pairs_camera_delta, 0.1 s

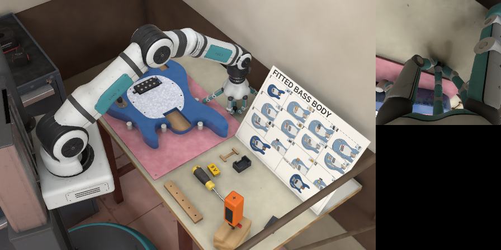R 180 -66 1869, 2 67 74, 9 74 -67, 19, tips 0 -18 147, 111 -36 131, 10 14 147, -10 14 147, -112 -36 130. Base. Camera 1354, -2 -67 -74

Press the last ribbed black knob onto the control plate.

position x=+0 y=+0 z=+0 grip=-18 thumb thumb_x=+0 thumb_y=+6 thumb_z=+0 index index_x=+3 index_y=-1 index_z=-3 middle middle_x=-3 middle_y=-5 middle_z=+0 ring ring_x=+3 ring_y=-5 ring_z=+0 little little_x=+0 little_y=+0 little_z=+0 | base forward=+0 left=+0 turn_left=+0.0
